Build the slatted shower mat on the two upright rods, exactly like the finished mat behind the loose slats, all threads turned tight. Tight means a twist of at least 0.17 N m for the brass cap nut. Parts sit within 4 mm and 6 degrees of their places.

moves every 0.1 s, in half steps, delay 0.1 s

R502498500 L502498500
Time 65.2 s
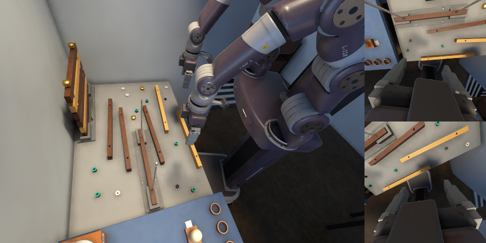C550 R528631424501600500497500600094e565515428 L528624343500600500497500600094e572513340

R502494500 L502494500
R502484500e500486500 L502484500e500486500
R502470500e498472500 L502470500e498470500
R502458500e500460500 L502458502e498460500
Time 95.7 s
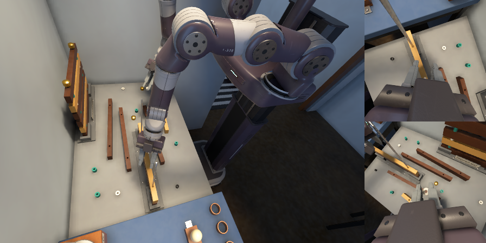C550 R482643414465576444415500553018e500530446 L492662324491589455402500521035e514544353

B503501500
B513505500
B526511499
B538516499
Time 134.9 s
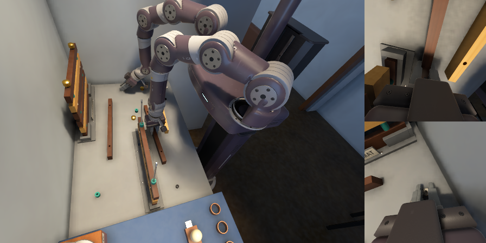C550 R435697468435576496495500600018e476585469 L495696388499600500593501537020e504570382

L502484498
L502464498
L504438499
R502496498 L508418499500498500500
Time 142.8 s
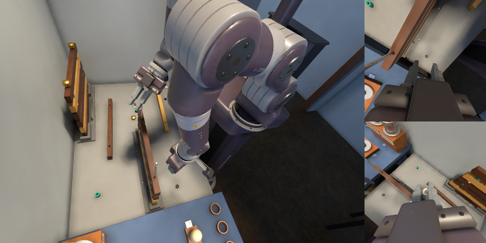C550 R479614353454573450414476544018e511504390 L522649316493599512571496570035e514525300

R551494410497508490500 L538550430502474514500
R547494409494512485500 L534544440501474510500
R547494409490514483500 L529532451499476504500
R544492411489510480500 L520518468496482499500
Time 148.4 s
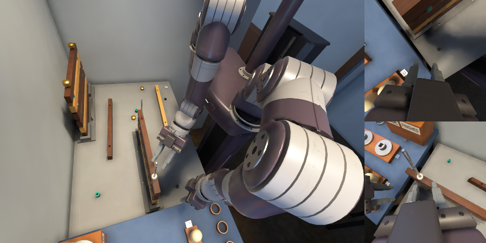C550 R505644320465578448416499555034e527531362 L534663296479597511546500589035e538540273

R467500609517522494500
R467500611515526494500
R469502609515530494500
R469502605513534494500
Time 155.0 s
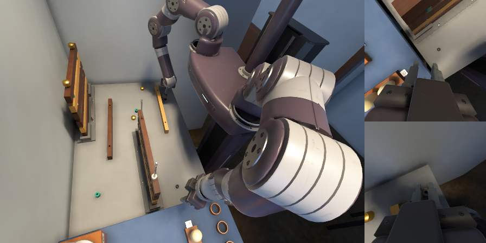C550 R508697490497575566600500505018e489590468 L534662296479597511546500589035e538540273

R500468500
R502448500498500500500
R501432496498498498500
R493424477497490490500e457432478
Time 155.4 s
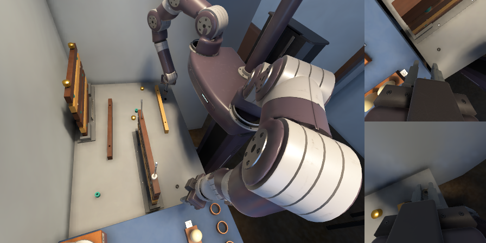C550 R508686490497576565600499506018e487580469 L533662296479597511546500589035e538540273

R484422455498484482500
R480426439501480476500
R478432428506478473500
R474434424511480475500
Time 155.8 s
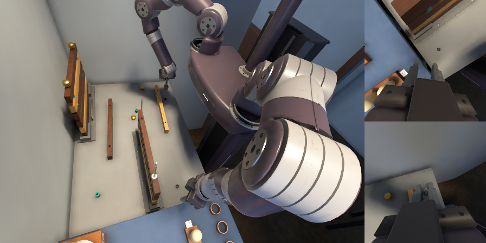C550 R504672479499576564597486518018e476569456 L533662297479597511546500589035e538541273

R472434422513480480500
R474436422516476484500
R474436422518474488500
R472436422519472493500
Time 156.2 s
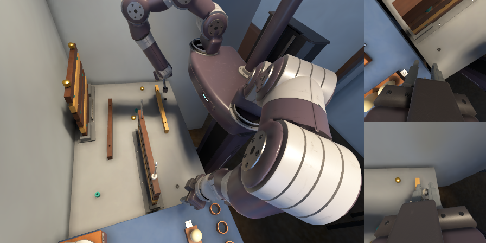C550 R498657462497569573590470532018e470557417 L533663296479597511546500589035e538540273

R473438420519472496500
R475440418518474498500
R477440416518478498500
R479442414515486496500
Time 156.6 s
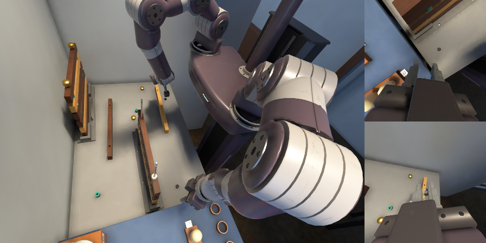C550 R492643444483558579581463545018e483546385 L534663296479597511546500589035e538540273

R482446413508494497500
R486450409500498498500
R486454407492498499500
R485456405483492504500
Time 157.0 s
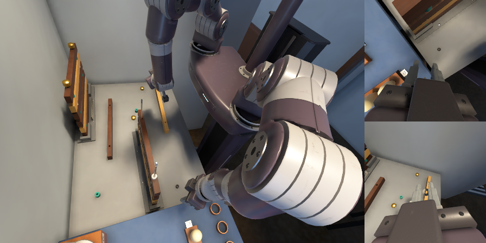C550 R489632423479556580578460548018e496533373 L533663296479597511546500589035e538540273

R483456405479484509500
R483458403476482513500
R481460401474482515500
R482462399472484514500
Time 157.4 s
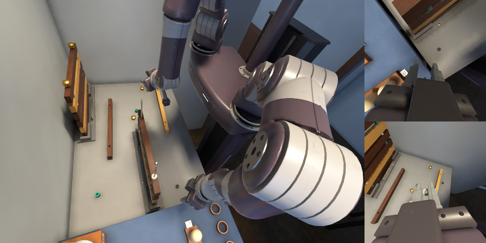C550 R485622401466566567574475563018e509518373 L534663296479597511546500589035e538540273

R483464401472486514500
R486468411476488511500
R490474426479490509500
R493484449485494506500
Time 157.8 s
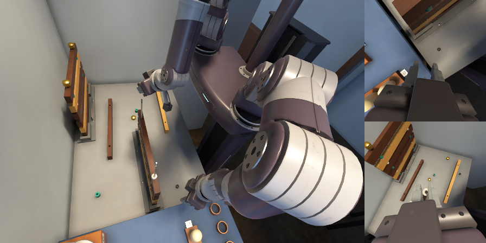C550 R481615380454574549568494573018e517509376 L534663296479597511546500589035e538540273

R496494471492498503500
R499500490
hold
R502498502
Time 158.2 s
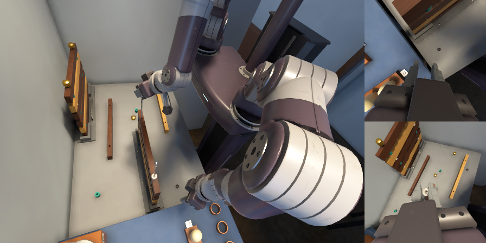C550 R480614374451576544567500574018e519508376 L533663296479597511546500589035e538540273

hold
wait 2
R501500504
R501500506
hold
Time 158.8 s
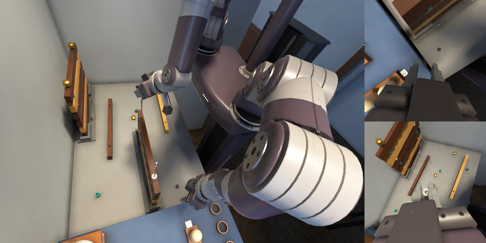C550 R481614374451575544567500574018e519508376 L534663296479597511546500589035e538540273

hold
hold
R502510502
R504520503
R502518502500498500500
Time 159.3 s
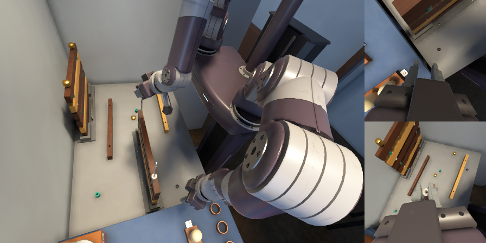C550 R481616374452575544567500574018e519510374 L534663296479597511546500589035e538540273

R502512502
R501510504
R501514504
R502526502
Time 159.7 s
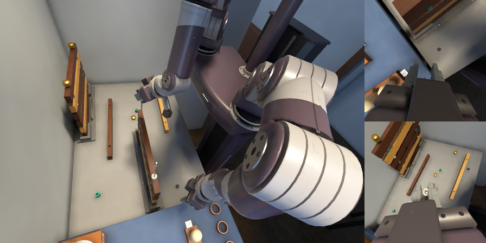C550 R481619374451575544567500574018e518511373 L534663296479597511546500589035e538540273

R502540502
R502556502
R502566502
R502570502
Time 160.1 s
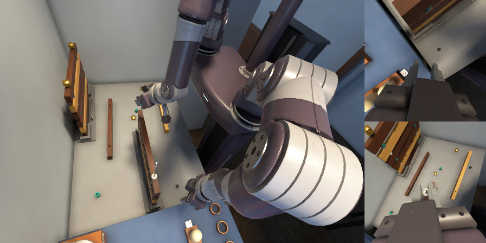C550 R481628374451575545567499574018e516519369 L534663296479597511546500589035e538540273

R502570502
R502562502
R502548502
R502532502
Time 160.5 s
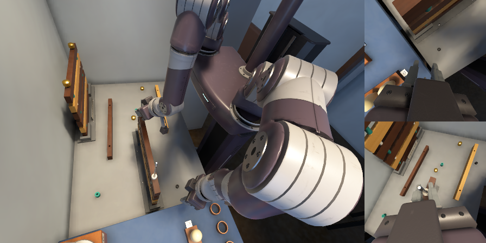C550 R481644374451575545567499574018e514535362 L533663296479597511546500589035e538540273

R502516502498500500516
R502506502
hold
hold
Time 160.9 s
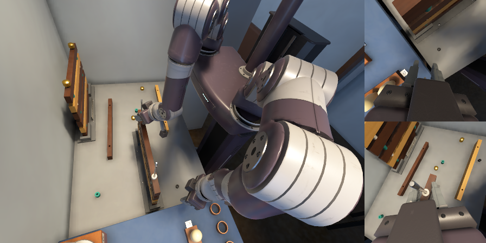C550 R481648374451575544567500574034e514537361 L534663296479597511546500589035e538540273

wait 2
R511494495
R522488485500498500510
R539480469500494500500
R549476464500492500500
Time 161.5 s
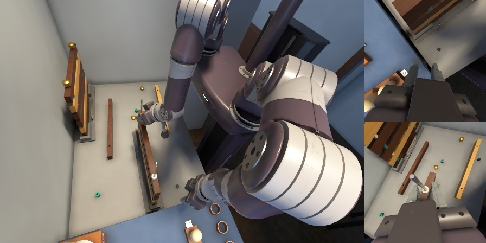C550 R483647372451575544567500575043e516536361 L533663296479597511546500589035e538540273

R549482482504488501500
R541494510508488499500
R530508546515494496500
R517520579523500495500
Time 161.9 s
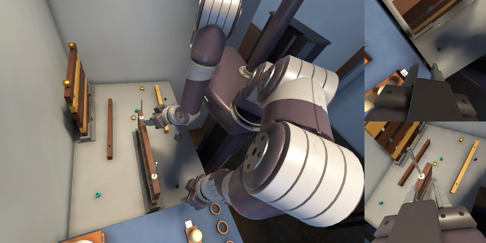C550 R493643368447574542560498580044e526533359 L534663296479597511546500589035e538540273

R503528595525506493500
R494532602519510495500
R485534597504510499500
R480534588488508498500
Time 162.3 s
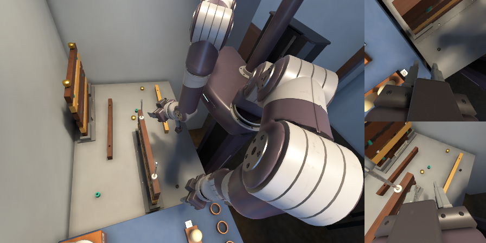C550 R494650390453568556563482576044e520543359 L534663296479597511546500589035e538540273

R480530574478512495500
R483528562475518493500
R488526557473522490500
R492524555474522486500
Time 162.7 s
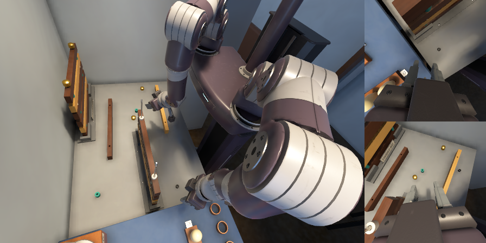C550 R489657404460576551569489571044e508545365 L534662296479597511546500589035e538540273

R498522558476518483500
R508522562476514481500
R520520559474512480500e438498602
R527518552472510480500e445498606
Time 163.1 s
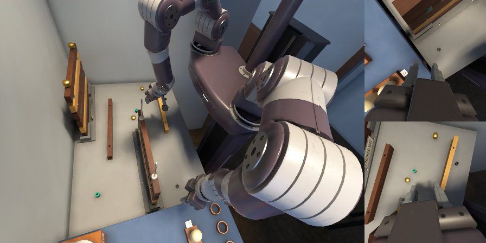C550 R489662417478589540578492562044e491544384 L533663296479597511546500589035e538540273

R531516543472510484500
R528512534471514488500
R526510530473518490500
R524510528475522494500
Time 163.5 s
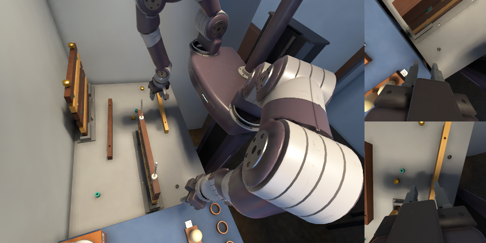C550 R495666427492597521583495555044e482544408 L534662296479597511546500589035e538540273

R523510525476526497500
R523512525480528497500
R521514525486526498500
R519516523490522497500
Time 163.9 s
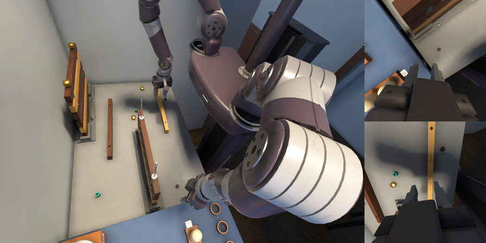C550 R500669432498600504592500539044e480545430 L534662296479597511546500589035e538540273

R514514518496516497500
R508512513500510500500
R505506507500506500500
hold
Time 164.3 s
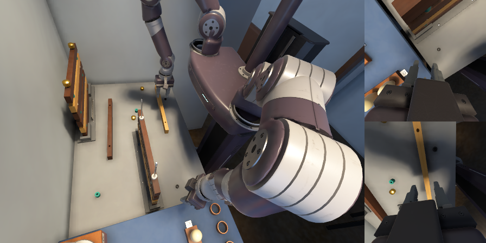C550 R503672436500600500597500526044e480550441 L533662296479597511546500589035e538540273

hold
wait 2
R500500500
R500500498
hold
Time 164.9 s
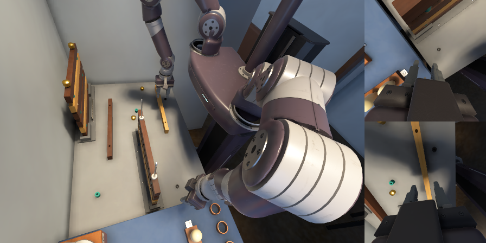C550 R503672436500600500597500525044e480550440 L533662296479597511546500589035e538540273

hold
hold
R502522502
R504548503
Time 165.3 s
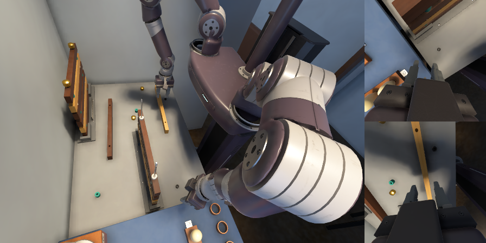C550 R503673436500600500597500525044e480550440 L534662296479597511546500589035e538540273

R504566503
R502574502500502500500
R502570502
R502558502
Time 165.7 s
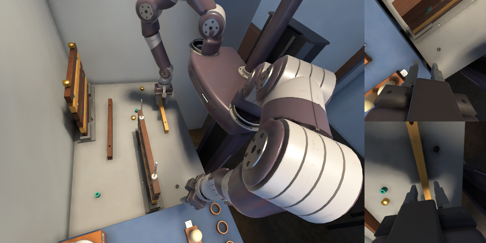C550 R503689436501600500597499524044e479564441 L533662296479597511546500589035e538540273

R502538500
R502520500
hold
R502500500
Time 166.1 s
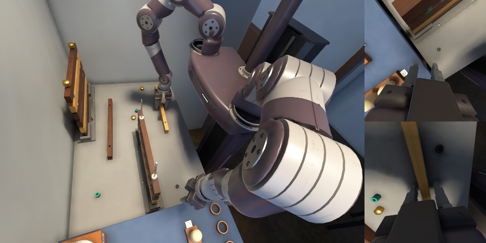C550 R503696436500600500597500524044e480574441 L533662296479597511546500589035e538540273

R502498500500500500460
R502500502500500500460
R502500502500500502460
R502498500500500500481
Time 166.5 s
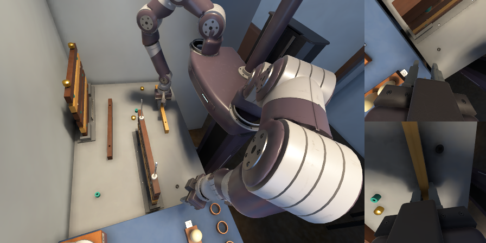C550 R503696436500600500597500524019e480574440 L533662296479597511546500589035e538540273

R502498500500500500500
hold
hold
hold
R502484502
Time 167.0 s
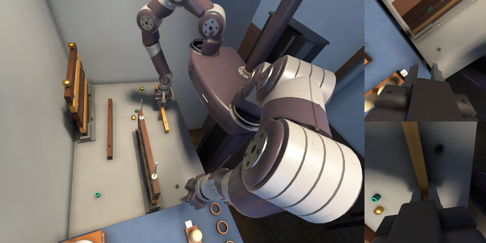C550 R503696436500600500597500524020e480574440 L533662296479597511546500589035e538540273

R502466502
R500452500
R499444496
R495442479
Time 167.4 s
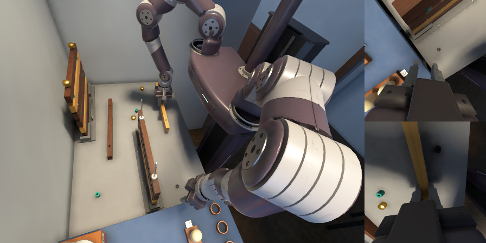C550 R503690436500600500597500524020e480568441 L533662296479597511546500589035e538540273

R488442458
R482436439498498500500
R480430425498496500500
R483426421498494500500
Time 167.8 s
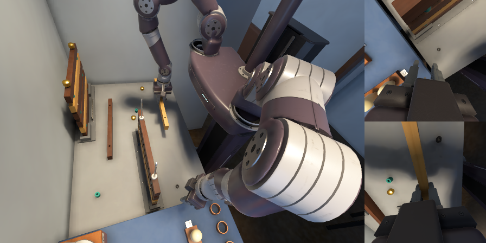C550 R500676428500600500597500525020e479553427 L533662296479597511546500589035e538540273

R489422422498494500500
R496418427498494498500
R503414432498494498500
R512412439498494500500
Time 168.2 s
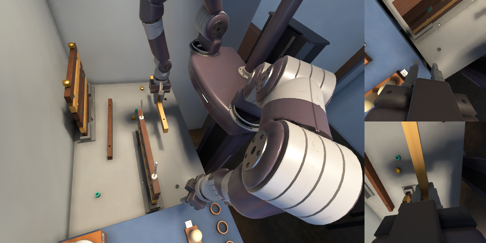C550 R498659411500600501596500528020e487533406 L533663296479597511546500589035e538540273

R518410444
R520410440498496498500
R519414436
R510422427
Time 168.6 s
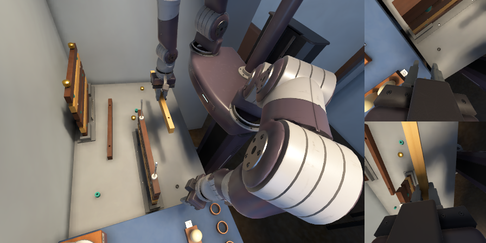C550 R501639397500600500595500531020e504513400 L534663296479597511546500589035e538540273

R501432419
R492440408
R485444403
R481452401
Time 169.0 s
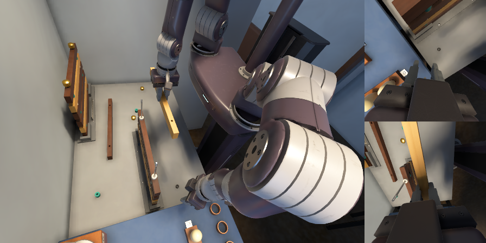C550 R502624379500600501595500532020e516501398 L534663296479597511546500589035e538540273

R477456400
R473462399498502500500
R473468401
R476476410
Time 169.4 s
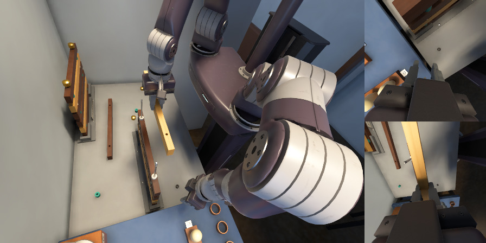C550 R496614354501600501595499531020e517502390 L534663296479597511546500589035e538540273

R478486422498500502500
R485500447
R491508475
R497506492
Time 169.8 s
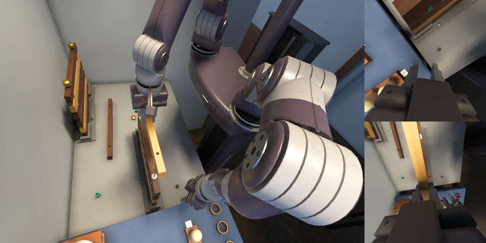C550 R492612340500600501595499531020e515507384 L533663296479597511546500589035e538540273

hold
hold
hold
hold
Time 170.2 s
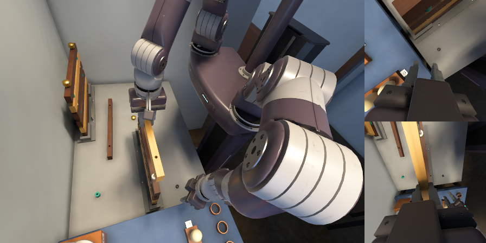C550 R492613339500600500595500531020e515508383 L534662296479597511546500589035e538540273

R507502509
R512506516500502500500
R508508513
R503508506
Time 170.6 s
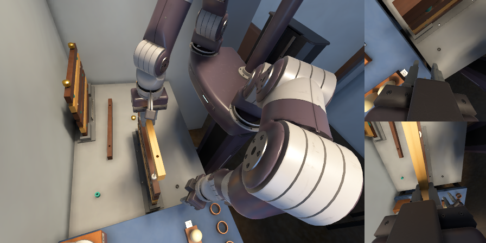C550 R493615340500600500595500530020e515507383 L534663296479597511546500589035e538540273

R501508504
R502508502
R502510502495500503500
R503512505491500505500
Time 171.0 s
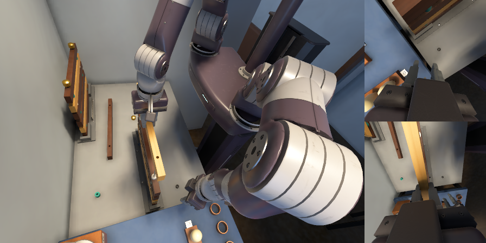C550 R493617340500600500595500530020e515509382 L533663296479597511546500589035e538540273

R505522507
R503538506
R500550502504500499500
R498556500506500497500
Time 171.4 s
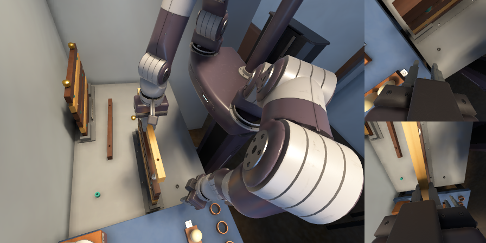C550 R493624341498600497595503530020e514511381 L534662296479597511546500589035e538540273

R500560500505500497500
R502558502
R501552504
R501544504
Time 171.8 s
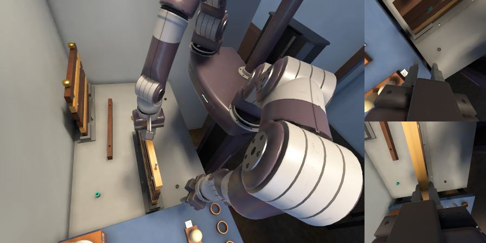C550 R493639341500600501595500530020e510523373 L533663296479597511546500589035e538540273

R502530502
R502516502498500500515
R502506502
hold
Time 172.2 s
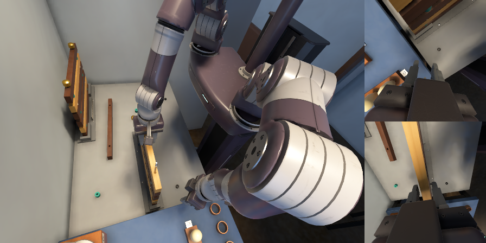C550 R493644341500600500595500530035e509527372 L534663296479597511546500589035e538540273

hold
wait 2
R502484502 L492492503498506500500
R501464504 L479482503496510501500
R499440506498500502500 L462456499490510503500
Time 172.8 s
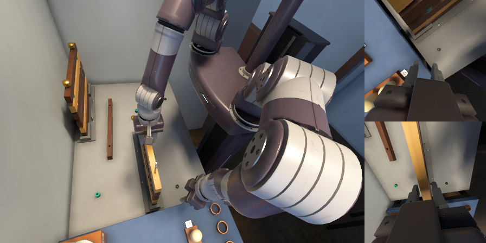C550 R493642340500600500595500530035e509524373 L532662296479597511549501587035e535538275

R496422512495498503500 L449432491483508504500
R491416533493490507500 L445418488479498505500
R484418554490482511500 L448412485477486507500
R481434564490474513500 L452416483479478507500
